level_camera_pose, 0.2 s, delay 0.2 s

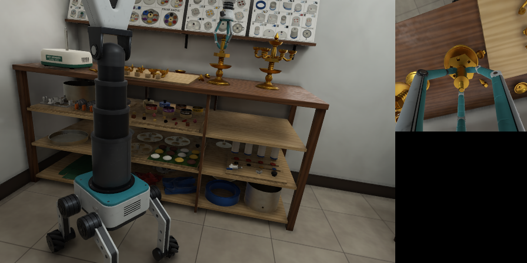R 152 -3 1570, -1 100 0, -56 0 83, 22, tips 0 -18 198, 16 9 199, -14 9 199. Base. Camera 1016, 3 33 94, 100 -10 0
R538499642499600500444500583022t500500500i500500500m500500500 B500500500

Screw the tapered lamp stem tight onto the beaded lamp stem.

R538499642500600500483500599027t500527489i460480479m536482482
